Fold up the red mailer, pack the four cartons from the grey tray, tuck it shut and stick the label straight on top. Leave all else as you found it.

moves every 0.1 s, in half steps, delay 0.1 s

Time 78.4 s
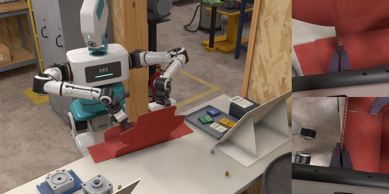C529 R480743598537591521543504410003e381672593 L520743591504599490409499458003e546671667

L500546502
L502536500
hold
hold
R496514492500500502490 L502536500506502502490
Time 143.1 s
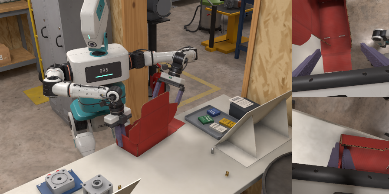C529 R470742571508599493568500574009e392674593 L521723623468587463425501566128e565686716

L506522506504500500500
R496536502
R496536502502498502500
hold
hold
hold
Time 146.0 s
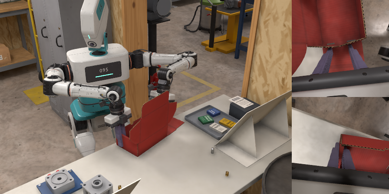C529 R470742571508599493567500574009e392674593 L514741607490594468427515566050e562685691

L473500468510498488533
L476502472508498492500
L480502476506498496500
L484502480
L486502486
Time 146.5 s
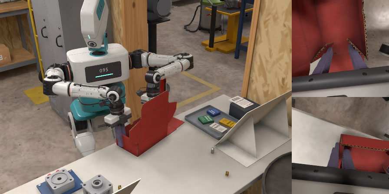C529 R470742571508599493567500574009e392674593 L508741600501597476427518566050e554682675

L492504492
L498504494
hold
hold
hold
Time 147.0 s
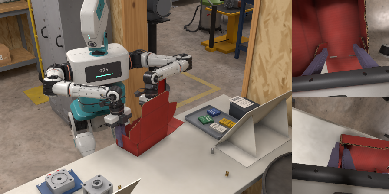C529 R470742571508599493567500575009e392674593 L506741598501597476427517566083e552681673

L502504500500500500490
L506504504500500500490e504492508
L510504508500500500490
L510502508500500500490
L514500510500500500460
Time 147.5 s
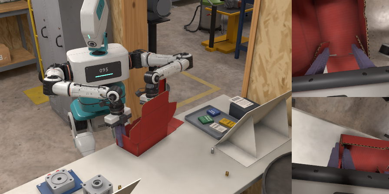C529 R470742571508599493566500575009e392674593 L508741600501597475427518566064e553681674

L534496531500502504490
L551492555500502508540
L551492569496502512540
L539492575492502516540
L527492578488502520540
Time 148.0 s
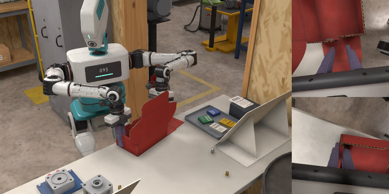C529 R470742571508599493566500575009e392674593 L518739614494596472427515567047e561683691

L517492582484504522527
L513494584482504522500
L515496584484504522500
L517506582490502522500
L519520580496502520500
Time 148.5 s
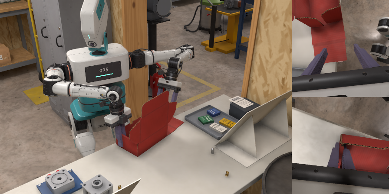C529 R470742571508599493566500575009e392674593 L522737638474587457426511567085e563690733

L521534578502502516500e456512597
Re498516496 L523540570508500512500e461514573
L515526542
hold
hold
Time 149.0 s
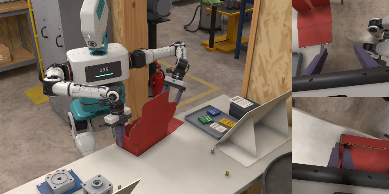C529 R470742571508599493566500575009e392675593 L527743655465584458426503567085e552694757

hold
hold
hold
L496540492
L488572484500500502500
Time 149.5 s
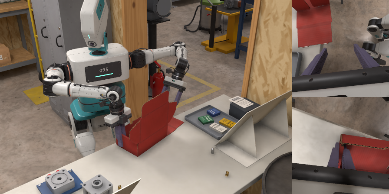C529 R470742571508599493566500575009e392675593 L527744654465584458426503567085e553693757

L478558474
L473522468
L478482474506498494500
L490450484510498490500
L492434486512500488500
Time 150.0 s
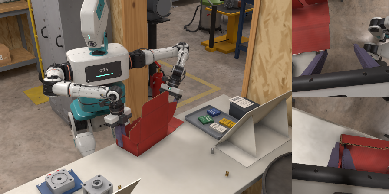C529 R470743571508599492567500575009e392675593 L521751649467586461425502566085e557692750

L488430480514502488500
L484432476514502488500
L480434472512502488500
L477436464508502488500
L473442458506502488500
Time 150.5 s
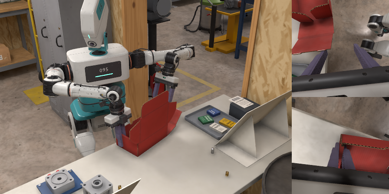C529 R470743571508599492567500575009e392675593 L517731644478593471425503567085e564689731

L467450451504500488500
L463458445504500488500e492454398
L461468443504500488500e484452402
L459476441504500488500
L463484439502500488500
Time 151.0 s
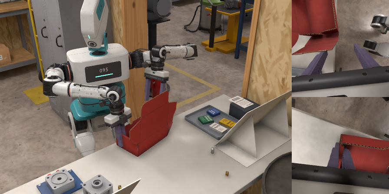C529 R470743571508599492567500575009e392675593 L508719630490596475426509566085e563678703

L469492440500500488500
L487502442498500492500
L503510442496500494500
L503516444496500496500
L493516450496500498500
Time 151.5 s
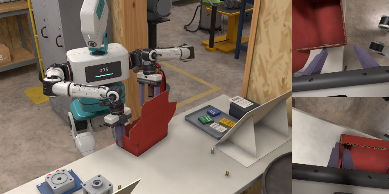C529 R470743571508599492567500575009e392675593 L503718614499597475427516566085e556672683

L485518456e484500472
L477522460e482500470
L475530464502500500500e481504466
L475538468506500500485e477506462
L476542478514500500500
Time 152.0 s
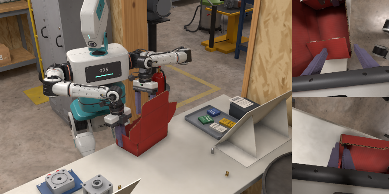C529 R470743571508599493567500575009e392675593 L498724604500597475426517566085e551672674

L480540490522502498500
L486536504522516494500
L496530514516532490500
L502522518510546490500
L506518518506554488500
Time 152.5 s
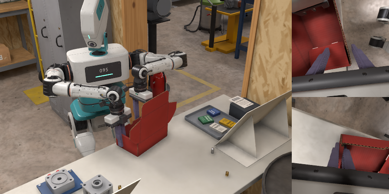C529 R470743571508599492567500575009e392675593 L494733604503599490439510579070e544674664

L510516516504558490500
L514516516506558492500e510504510
L516514514508558492500e510502510
L516514510508560494500e510504510
L518514506508560496500e512512510
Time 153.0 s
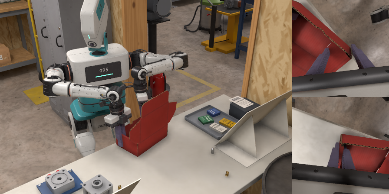C529 R470743571508599493566500575009e392675593 L497736609508599492492509599070e546676665

L518514504506558496500e510512508
L518514500506558494500
L520514498506558494500
L522514498506558496500
L524516498506554496500
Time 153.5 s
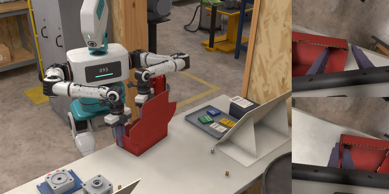C529 R470743571508599493566500575009e392675593 L501739610508599492547503588070e548678668

L520520502504538496500
L516522506502518498460
L508514504502506500460
L504506498502502500460
L502500496502500500460
